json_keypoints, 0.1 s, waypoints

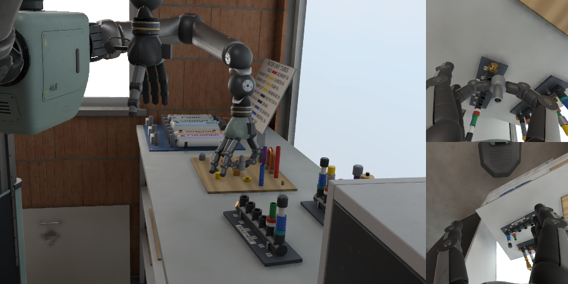R 361 -65 361, 0 0 -100, 0 100 0, 126, tips 0 -75 145, 23 74 147, 0 74 147, -23 74 147. L 540 247 132, 7 -14 -99, 71 70 -5, 19, tips 0 21 129, 23 -82 144, 0 -16 130, -23 -77 145. Base. Camera 711 -1074 573, -18 95 -27, 98 20 4
{"right": {"points": [361.3, -64.8, 481.2, 361.1, -138.3, 361.4, 361.2, 7.8, 361.0], "thumb": [0.0, -75.3, 145.1], "index": [23.0, 73.6, 146.7], "middle": [0.0, 73.6, 146.7], "ring": [-23.0, 73.6, 146.7]}, "left": {"points": [532.0, 263.5, 250.3, 553.6, 260.7, 130.8, 526.2, 233.4, 132.7], "thumb": [0.0, 20.8, 128.7], "index": [23.0, -81.6, 143.6], "middle": [0.0, -15.6, 130.2], "ring": [-23.0, -77.4, 145.1]}, "base": [0.0, 0.0, 0.000]}

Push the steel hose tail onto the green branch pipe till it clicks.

{"right": {"points": [361.5, -66.2, 480.4, 361.4, -139.4, 360.5, 361.4, 6.7, 360.3]}, "left": {"points": [541.1, 236.9, 256.4, 558.2, 228.8, 137.3, 541.4, 211.3, 138.5], "thumb": [0.0, 12.0, 124.6], "index": [23.0, -79.9, 144.2], "middle": [0.0, -2.9, 123.4], "ring": [-23.0, -78.4, 144.9]}, "base": [0.0, 0.1, 0.000]}
